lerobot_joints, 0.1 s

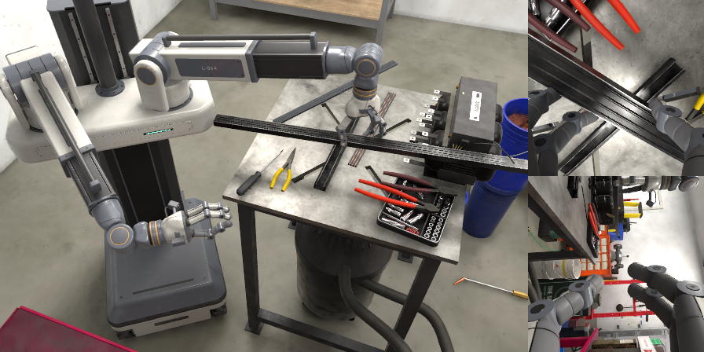R joints -20 72 114 97 -71 -109, 532 246 122, 2 100 1, 0 -1 100, 24, tips 0 -21 146, 12 20 146, -12 19 147. L joints 57 100 162 1 -98 34, 371 657 142, 4 2 -100, 2 -100 -1, 68, tips 0 43 147, 12 -61 147, -12 -24 146. Torso joints 678. Camera 1232 178 1010, -67 16 -73, 25 97 -2
{"right_j1.pos": -19.7, "right_j2.pos": 71.8, "right_j3.pos": 113.6, "right_j4.pos": 97.3, "right_j5.pos": -70.5, "right_j6.pos": -109.4, "right_grip.pos": 19, "right_thumb_x.pos": 0.0, "right_thumb_y.pos": -21.3, "right_thumb_z.pos": 145.5, "right_index_x.pos": 11.5, "right_index_y.pos": 19.8, "right_index_z.pos": 146.5, "right_middle_x.pos": -11.5, "right_middle_y.pos": 19.4, "right_middle_z.pos": 146.5, "left_j1.pos": 57.3, "left_j2.pos": 100.0, "left_j3.pos": 161.9, "left_j4.pos": 1.5, "left_j5.pos": -97.9, "left_j6.pos": 33.9, "left_grip.pos": 54, "left_thumb_x.pos": 0.0, "left_thumb_y.pos": 42.8, "left_thumb_z.pos": 147.2, "left_index_x.pos": 11.5, "left_index_y.pos": -60.9, "left_index_z.pos": 146.8, "left_middle_x.pos": -11.5, "left_middle_y.pos": -24.4, "left_middle_z.pos": 146.0, "t1.pos": 677.5}

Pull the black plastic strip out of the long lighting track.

{"right_j1.pos": -19.8, "right_j2.pos": 71.8, "right_j3.pos": 113.1, "right_j4.pos": 97.3, "right_j5.pos": -70.5, "right_j6.pos": -109.4, "right_grip.pos": 19, "right_thumb_x.pos": 0.0, "right_thumb_y.pos": -21.4, "right_thumb_z.pos": 145.5, "right_index_x.pos": 11.5, "right_index_y.pos": 19.3, "right_index_z.pos": 146.5, "right_middle_x.pos": -11.5, "right_middle_y.pos": 19.5, "right_middle_z.pos": 146.5, "left_j1.pos": 56.1, "left_j2.pos": 100.4, "left_j3.pos": 161.4, "left_j4.pos": 1.7, "left_j5.pos": -97.8, "left_j6.pos": 34.2, "left_grip.pos": 0, "left_thumb_x.pos": 0.0, "left_thumb_y.pos": -2.3, "left_thumb_z.pos": 133.3, "left_index_x.pos": 11.5, "left_index_y.pos": -2.3, "left_index_z.pos": 138.2, "left_middle_x.pos": -11.5, "left_middle_y.pos": -4.3, "left_middle_z.pos": 139.7, "t1.pos": 677.7}
